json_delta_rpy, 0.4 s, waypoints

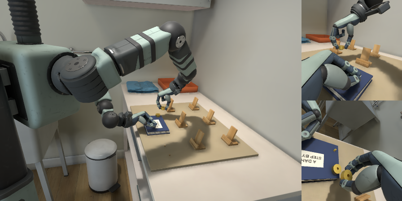R 532 -215 86, 1 -1 -100, -3 100 -1, 18, tips 13 24 104, 20 54 105, 6 54 105, -9 36 47. L 398 -243 57, 34 -82 -46, -94 -25 -24, 0, tips 11 -33 104, 18 -40 105, 3 -41 105, -10 -41 101. Base. Camera -233 -599 472, 79 48 -38, 53 -85 4

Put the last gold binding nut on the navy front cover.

{"right": {"position": {"x": -34.8, "y": 38.5, "z": -3.4}, "rotation": {"roll": 0.4, "pitch": 0.2, "yaw": 17.1}, "grip": 0.04, "thumb": {"thumb_x": 0.9, "thumb_y": 11.3, "thumb_z": -3.0}, "index": {"index_x": -0.9, "index_y": -6.2, "index_z": -1.8}, "middle": {"middle_x": -0.3, "middle_y": -6.4, "middle_z": -2.2}, "ring": {"ring_x": 0.5, "ring_y": -0.4, "ring_z": 0.3}}, "left": {"position": {"x": -0.8, "y": -0.3, "z": -6.6}, "rotation": {"roll": 0.3, "pitch": 0.3, "yaw": -0.3}, "thumb": {"thumb_x": 0.9, "thumb_y": -3.1, "thumb_z": -1.0}, "index": {"index_x": -0.3, "index_y": -1.2, "index_z": -0.6}, "middle": {"middle_x": 0.2, "middle_y": 1.3, "middle_z": -0.2}, "ring": {"ring_x": -0.8, "ring_y": -1.7, "ring_z": 1.1}}, "base": {"forward": -0.1, "left": 0.0, "turn_left": 0.0}}
